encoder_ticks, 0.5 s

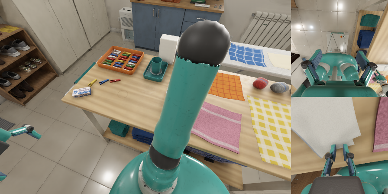R joints 99 -4 143 16 26 -5, 45 -439 18, 8 7 -99, -94 32 -6, 20. L joints -40 33 74 -15 87 43, 437 -30 268, 0 0 -100, 0 -100 0, 96. Torso joints 532. Camera 85 -68 641, 21 -57 -79, -94 -34 0
3172,2004,3677,2234,2348,1995,20,1588,2424,2888,1876,3033,2539,96,532

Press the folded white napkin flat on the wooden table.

3113,2026,3668,2218,2327,2067,76,1588,2425,2885,1876,3035,2539,96,531
